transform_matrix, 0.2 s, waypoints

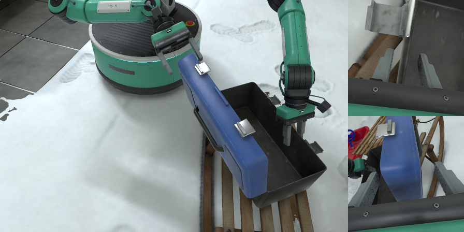R 526 401 525, 59 72 -37, 68 -69 -24, 90. L 516 779 324, 34 25 -91, 69 -72 6, 40. Camera 1179 626 1076, -61 -24 -75, -37 93 1
right matrix: 0.431 0.681 0.592 0.526 0.109 -0.690 0.715 0.401 0.896 -0.243 -0.371 0.525; gripper: 0.090
left matrix: 0.637 0.692 0.339 0.516 0.647 -0.720 0.252 0.779 0.418 0.059 -0.906 0.324; gripper: 0.040

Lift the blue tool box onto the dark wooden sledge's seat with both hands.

right matrix: 0.444 0.672 0.593 0.499 0.119 -0.700 0.704 0.360 0.888 -0.242 -0.391 0.537
left matrix: 0.637 0.692 0.339 0.517 0.648 -0.719 0.251 0.778 0.418 0.060 -0.906 0.344
